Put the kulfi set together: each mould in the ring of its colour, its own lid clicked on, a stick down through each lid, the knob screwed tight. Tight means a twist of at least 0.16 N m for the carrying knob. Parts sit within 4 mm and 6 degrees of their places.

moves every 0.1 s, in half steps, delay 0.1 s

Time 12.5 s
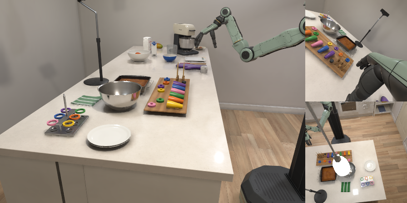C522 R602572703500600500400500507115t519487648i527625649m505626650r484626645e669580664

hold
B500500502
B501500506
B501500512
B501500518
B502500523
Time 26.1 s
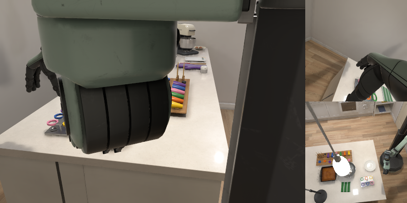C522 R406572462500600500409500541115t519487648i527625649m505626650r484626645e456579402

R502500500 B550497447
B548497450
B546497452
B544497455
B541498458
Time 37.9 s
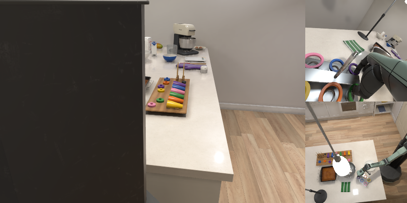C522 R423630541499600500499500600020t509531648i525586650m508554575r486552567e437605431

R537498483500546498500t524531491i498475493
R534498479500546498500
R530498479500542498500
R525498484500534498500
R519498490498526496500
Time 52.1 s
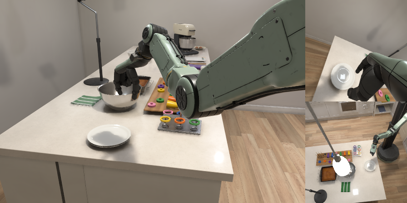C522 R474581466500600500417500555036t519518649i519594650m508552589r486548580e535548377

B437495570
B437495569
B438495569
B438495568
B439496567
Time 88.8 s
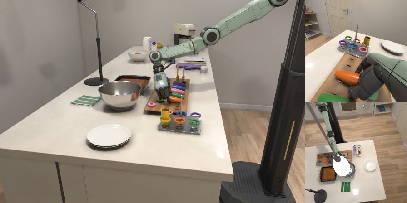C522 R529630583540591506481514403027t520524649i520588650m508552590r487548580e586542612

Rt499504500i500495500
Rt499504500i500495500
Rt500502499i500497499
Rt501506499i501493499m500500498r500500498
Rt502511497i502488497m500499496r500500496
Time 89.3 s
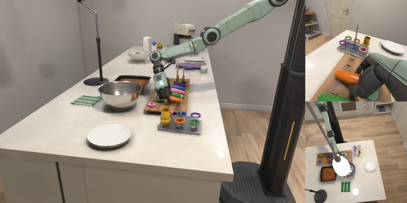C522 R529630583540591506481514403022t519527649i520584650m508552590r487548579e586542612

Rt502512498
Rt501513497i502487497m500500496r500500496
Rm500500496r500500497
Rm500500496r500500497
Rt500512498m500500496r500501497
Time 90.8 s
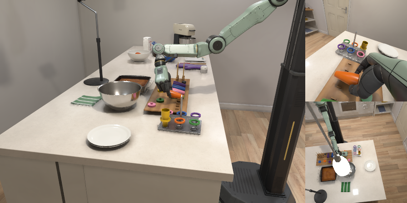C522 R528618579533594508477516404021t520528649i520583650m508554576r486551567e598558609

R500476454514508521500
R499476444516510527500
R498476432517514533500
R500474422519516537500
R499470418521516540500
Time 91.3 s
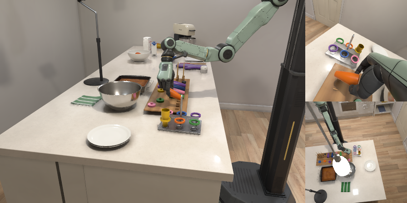C522 R527612564510598520462522410021t520529649i520583650m508554576r486551567e612568598

R499472414524518542500
R497472414524518542500
R497474414524518542500
R499472414524516542500
R503472415524516542500
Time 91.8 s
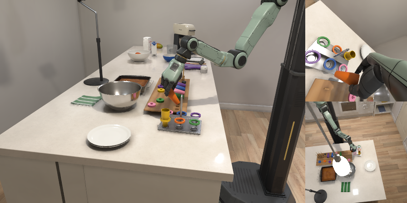C522 R525604541478588542438521424021t520529649i520583650m508554576r486551567e623572583

R505470417524516542500
R513470419523516540500
R524472420523516540500
R536486427523516538500
R547508438519512533500
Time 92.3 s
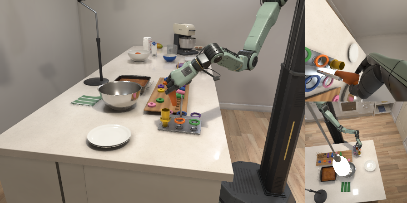C522 R529594518457562565420507440021t520528649i520583650m508554576r486551567e631568565

R546534454514508525500
R534556473509506517500
R519560488505504510500t502512498i501488498
R508548497
R500530500
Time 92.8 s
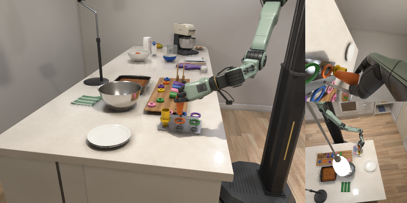C522 R537605511452550572416500445021t520529649i520583650m508554576r486551567e636566560

R500514502
hold
hold
hold
R500500500
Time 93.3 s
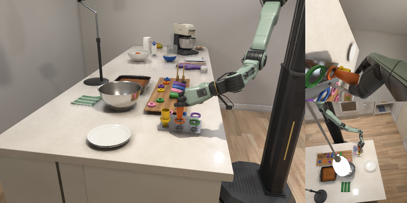C522 R537608512452550572417500445021t521529649i520583650m508554576r486551567e636566560

hold
R502506500502498500500
R502514502
R502528504502500498500
R502540502502500498500
R500544500
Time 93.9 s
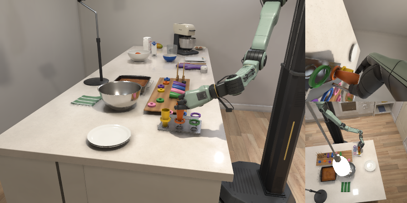C522 R537614512452550573417502444021t521529649i520583650m508554576r486551567e636566559

R500538500
R500528500
R500520500
R502514500t500512497
R502510500t500509498i502490498
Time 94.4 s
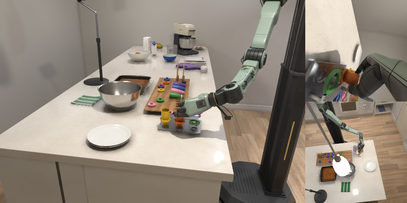C522 R537621512452549573417502444021t521529649i520583650m508554576r486551567e634564557

R500504500t500504499i501496499
Rt501500500i500501500
Rt501499500
hold
Rt501499500i500501500
Rt501497500i500502500
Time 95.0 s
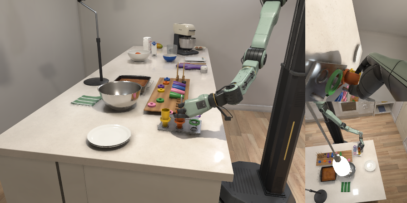C522 R537622512452550573417502444024t520527649i520585650m508554576r486551567e634564557

Rt500493500i500506500m500499503r500499503
Rt499494500m500499507r500498507
R500500500t499497500m500500507r500498509
Rm500500507r500498508
Rt499500500m500500506r500499505
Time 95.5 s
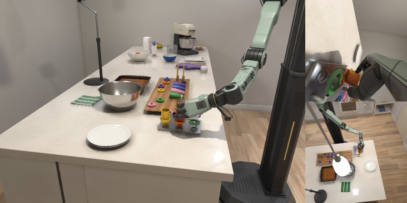C522 R537622512452550573417502444033t520521649i520591650m508554583r487549575e634564557

Rm500499505r500500503
Rm500499504
Rr500500501
hold
hold
R500494500
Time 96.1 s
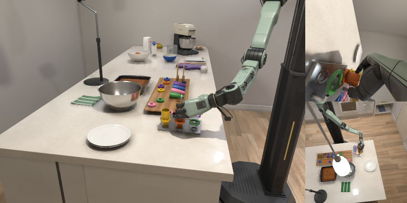C522 R537622512452550573417502444032t519521649i520592650m508552590r487548580e634564557

R500486502
R502470504
R504456506500500498500
R509446511498498496500
R513442517498498494500
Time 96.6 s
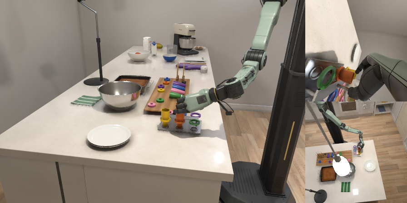C522 R538613513452551572418502443032t519521649i520592650m508552590r487548580e637568562

R516442521498498494500
R518440525495498492500
R521440530495496488500
R519440535495496486500
R514448549490494481500
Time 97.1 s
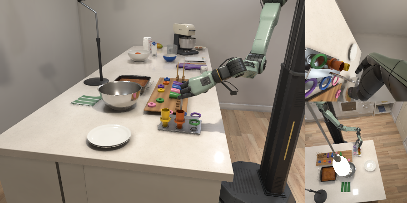C522 R544597520455559567421507440032t519521649i520592650m508552590r487548580e641575570

R507458566488492475500
R495480583483490469500
R483506592481488463500t500499500
R476522594479486462500
R471528593479484462500
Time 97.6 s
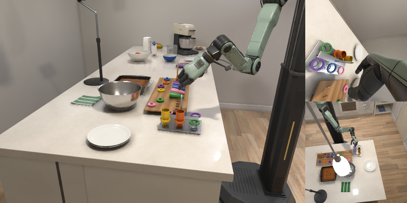C522 R542595541468580550432518429033t519520649i520592650m508552590r487548580e637579585

R471532593479486462500i500501500
R471532593479486462500
R472532595479486462500
R472534597479486460500
R470534595479486460500
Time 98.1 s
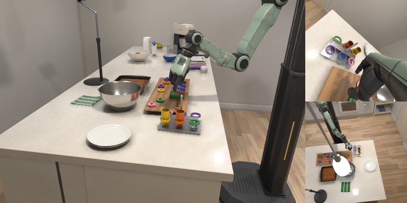C522 R536605568498596528454524414033t519520649i520592650m508552590r487548580e624577599

R471532591479486462500
R475530582481486467500
R478526570486488473500
R481522560488490475500
R482520554488492477500
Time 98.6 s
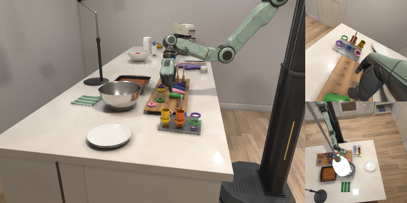C522 R531612586522597515470521407033t519520649i520592650m508552590r487548580e607566611

R486518545488494481500
R487514539491494485500
R489514537493494487500
R489512535493494487500
R490512529493496489500
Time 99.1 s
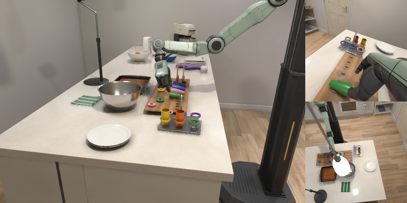C522 R528617597537593507480516403033t519520649i520592650m508552590r487548580e594552619

R492508523495498492500
R497504512
hold
hold
hold
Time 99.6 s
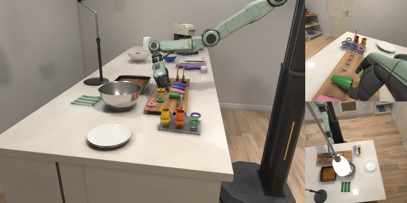C522 R527618600540591506481514403033t519520649i520592650m508552590r487548580e589546621

R500502500
R502508500500498500500
R508518501
R514530501498498500500
R518540503
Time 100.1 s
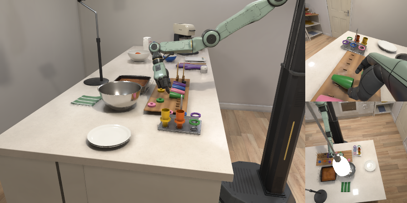C522 R529622600540591506482514403033t519520649i520592650m508552590r487548580e590547621

R516540503
R514534503
R510522501
R506512502
hold
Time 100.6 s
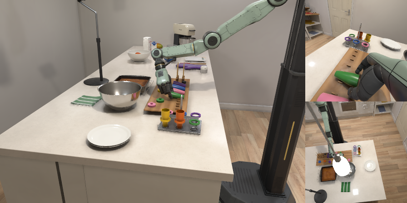C522 R532630601540591505482514403033t519520649i520592650m508552590r487548580e592550621

hold
R500500500t500502500i500497500
Rt500505500i500494500
hold
Rt500504500i500494500
Rt500504500i500494500
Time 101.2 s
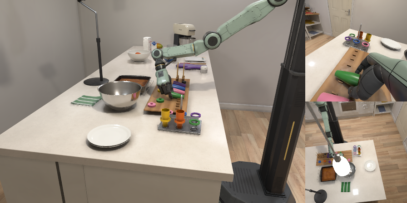C522 R532630601540592506482514403026t519524649i520587650m508552590r487548580e592550621

Ri501493500
Rt500499500i500496500
Rt500504499i501494498m500500499
Rt501510498i501491497m500500496r500500497
Rt501514497i502488497r500500496
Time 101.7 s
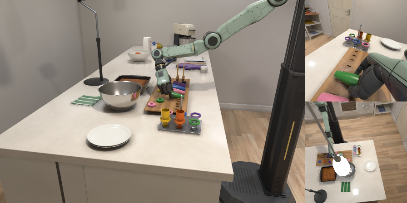C522 R532630601540592506482514403023t519525649i520582650m508552589r487548579e592550621

Rm500500496
Rm500500496r500500497
Rt501512498m500500496r500500497
Ri501488497m500500496r500500497
Rm500500496r500501497
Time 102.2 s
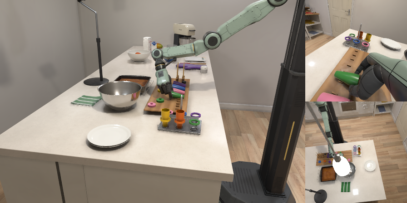C522 R532630601540592506482514403021t520527648i520582650m508552582r487548574e592550621

Rt501511498m500500496r500501497
R500496500
R500490500m500501497r500501497
R502478500
R502466498500500502500
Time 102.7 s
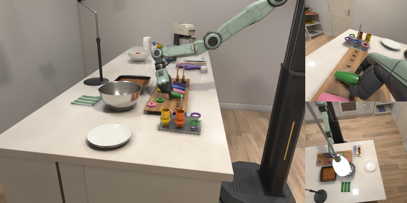C522 R532628601540592506482514403021t520527648i520582650m509553577r487550569e593552621

R503462488500500506500m500501499r500502499
R508466477503498508500
R512470469503498510500
R513474459501500516500
R516480451502500520500
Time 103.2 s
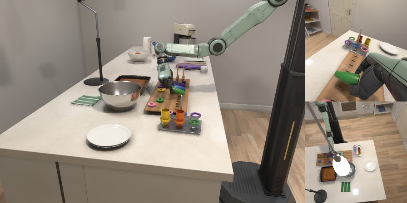C522 R534618594530595507481513403022t520527648i520582650m508554575r487552568e603563617

R518484446502498522500
R519484442502498524500
R523484432504500528500
R526486424505500532500
R529486413503498538500
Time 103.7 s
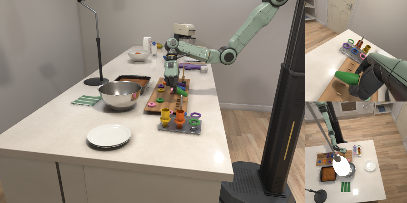C522 R537614579508599511479512403022t520527648i520582650m508554575r487552568e620575609

R534482397504498544500
R537480389506498550500
R539482386506498550500
R537484389506498550500
R533486391506496550500
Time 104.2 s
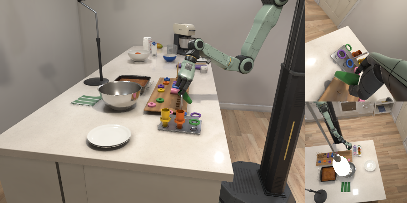C522 R545609551465592516476508403022t520527648i520582650m508554575r487552568e644585601

R533488393504496548500
R532496395504498548500
R532502395506498548500
R530510401506496544500
R527514410503496540500
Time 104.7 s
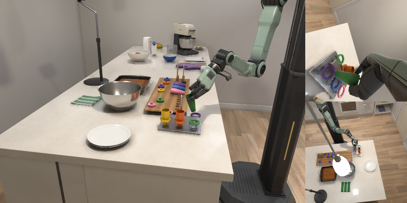C522 R553606519426564520475503403022t520527648i520582650m508554575r487552568e657587597

R520514430503498532500
R512512455502498522500
R506508477501498510500
hold
R498500500500498500500
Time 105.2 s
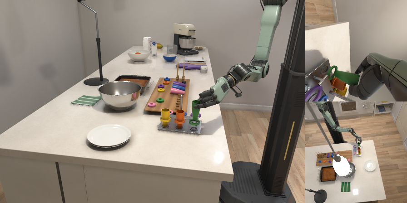C522 R556608508416550521476500403022t520527648i520582650m508554575r487552568e659587595

hold
hold
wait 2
R500500502
hold
R500500502
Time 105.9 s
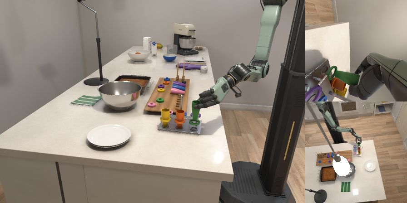C522 R556608508416550520477500403022t520527648i520582650m508554575r487552568e659587595

hold
hold
R498508500
R498518498502502502500
R498530498
R500542498502500500500
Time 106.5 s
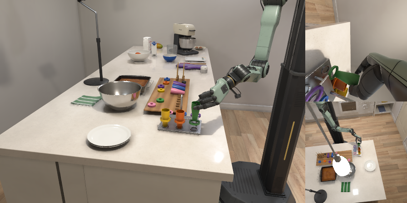C522 R555610508416550521476501403022t520527648i520582650m508554575r487552568e659587595

R500544498
R500540500
R500530500
R500522500
R500516500
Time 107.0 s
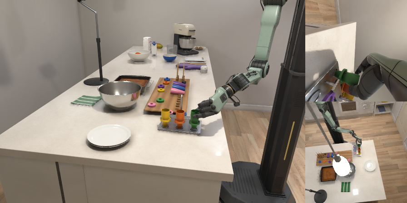C522 R555621508416550522476502403022t520527648i520582650m508554575r487552568e659587595

R500510500t500509499i501491498
Rt500503500i500497500
Rt501500500i500501500
Rt501499500
hold
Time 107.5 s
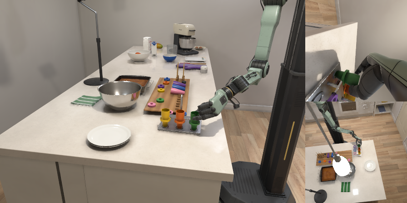C522 R555622508416550521476501403024t519526648i520583650m508554575r487552568e659587595

Rt501499500i500501500
Rt501497500i500503500
Rt500494500i499508500m500499504r500498503
Ri500506500m500498508r500497507
Rt500498500i500504500m500498509r500497508
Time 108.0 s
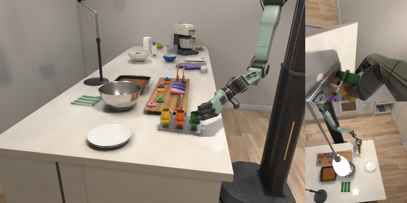C522 R555623508416550522476502403031t520521648i519589650m509554578r487551569e659587595

Rt500501500m499499508r500499507
Rm499500506r500500505
Rr500500503
Rm500501502
hold
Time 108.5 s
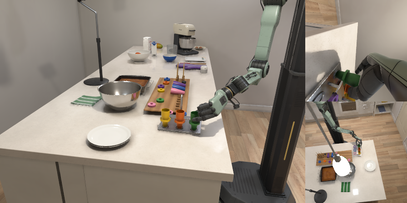C522 R555623508416550522476502403032t520521648i520591650m508552589r487549579e659587595

Rm500500501r500500501
R500494500
R500486502
R499472510500500496500
R496460520497500492500
R490458545497500484500
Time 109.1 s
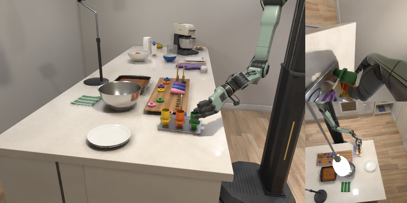C522 R555616511418554521476502403031t520521648i520591650m508552589r487549580e659587596

R483462568496500476500t500499500
R479470582494500470500
R475480592493500466500
R474488598493500464500
R472496603493500464500
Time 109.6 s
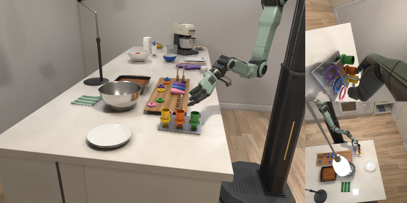C522 R550611532435574516478502402032t520521648i520591650m508552589r487549580e657588602

R470500605493500462500
R471502609493500460500i500501500
R469504611493500460500
R467508613493500458500t500499500
R466510619492500454500
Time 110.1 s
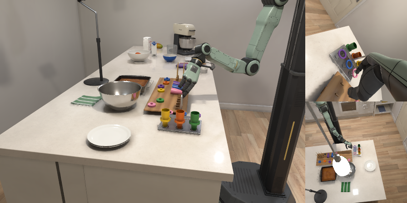C522 R543613565469595508481501402033t520520648i520592650m508552589r487549580e644585607

R464510625492500454500
R466510621492500456500
R469510613493500458500
R472508599495500462500
R477506584495500468500
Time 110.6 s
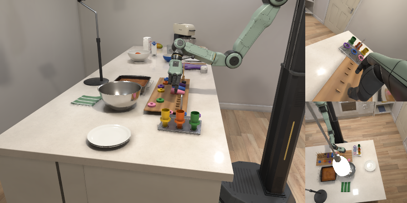C522 R537616592503600500482500402033t520520648i520592650m508552589r487549580e620575617

R480506574496500472500
R482506570496500474500
R483506562498500478500
R486504551499500484500
R487504543499500486500
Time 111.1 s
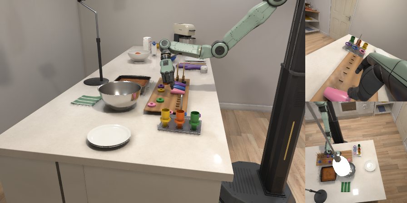C522 R533617611526596495483500402033t520520648i520592650m508552589r487549580e604562627

R487504543499500484500
R487504541497500486500
R489502535497500490500
R492502527499500492500
R497500514
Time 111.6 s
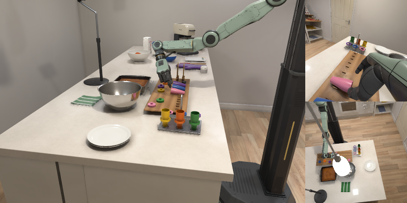C522 R531618620537593493483499402033t520520648i520592650m508552589r487549580e591546634

R500500504500500498500
hold
hold
R502508500502500502500
R506518500
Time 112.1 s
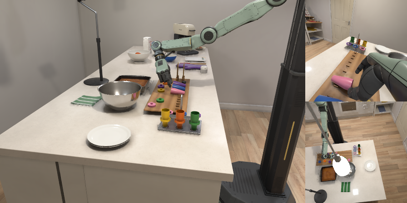C522 R531619620537593493483500401033t520520648i520592650m508552589r487549580e591545635

R512530499
R516538497
R516538497
R512532497
R508520499
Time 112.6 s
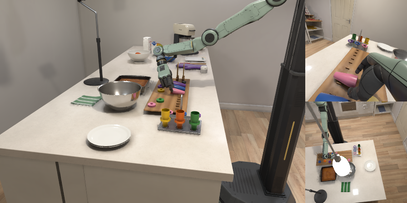C522 R535628620537593494483500401033t520520648i520592650m508552589r487549580e592547634

R504512500
hold
R500502500
Rt500502500i500498500
Rt500505500i500495500
